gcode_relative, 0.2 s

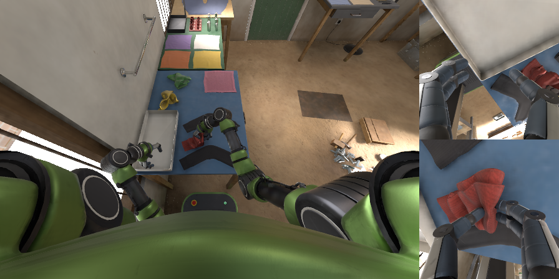R 498 48 806, -3 20 -98, 14 -97 -20, 15, tips 0 -16 144, 12 16 146, -12 16 145. L 342 285 882, 13 -7 -99, 84 -51 15, 66, tips 0 42 146, 12 -41 147, -12 -41 147. Base. Head 0 63. Camera 95 1 1575, 45 0 -89, 0 -100 0

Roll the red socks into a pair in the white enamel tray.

T1 G91 G1 X-3.2 Y7.5 Z6.2 A-5.3 B-1.1 C2.8 S11.6
T1 M100 (thumb) 0.0 2.2 0.4
T1 M100 (index) 0.0 -0.9 0.1
T1 M100 (middle) 0.0 -2.1 0.1
T2 G91 G1 X0.0 Y0.0 Z0.0 A0.0 B0.0 C0.0 S66.1
